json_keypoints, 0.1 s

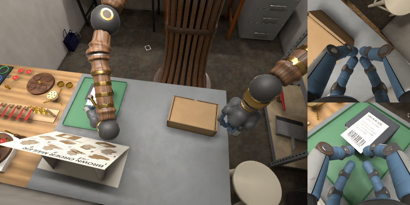R 704 -428 93, -57 -55 -62, -18 81 -56, 32, tips 0 -26 179, 26 0 178, 0 26 178, -26 0 179. L 726 207 163, 0 -1 -100, 8 100 -1, 12, tips 0 15 179, 15 0 178, 0 -16 179, -16 0 179. Base. Camera 1058 -45 862, -49 -12 -86, -18 98 -4
{"right": {"points": [772.2, -362.9, 166.6, 708.7, -449.5, 107.2, 699.5, -407.2, 78.1], "thumb": [0.0, -26.1, 178.6], "index": [25.7, 0.0, 178.3], "middle": [0.2, 25.7, 178.4], "ring": [-25.7, -0.1, 178.7]}, "left": {"points": [725.9, 207.8, 283.4, 727.4, 222.8, 163.3, 724.7, 191.4, 163.5], "thumb": [0.0, 15.5, 178.7], "index": [15.5, 0.0, 178.4], "middle": [-0.2, -15.6, 178.6], "ring": [-15.7, 0.5, 178.5]}, "base": [0.0, 0.0, 0.000]}

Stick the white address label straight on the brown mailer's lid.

{"right": {"points": [763.9, -368.8, 160.4, 700.4, -455.6, 101.1, 691.2, -412.9, 71.8], "index": [26.1, 0.1, 178.4], "middle": [0.2, 26.0, 178.6], "ring": [-25.7, 0.0, 178.5]}, "left": {"points": [725.8, 207.9, 283.4, 727.4, 223.3, 163.4, 724.7, 191.2, 163.5], "thumb": [0.0, 16.2, 179.2], "index": [16.2, 0.0, 178.8], "middle": [-0.2, -15.1, 179.0], "ring": [-15.6, 0.5, 178.5]}, "base": [0.0, -0.1, 0.000]}
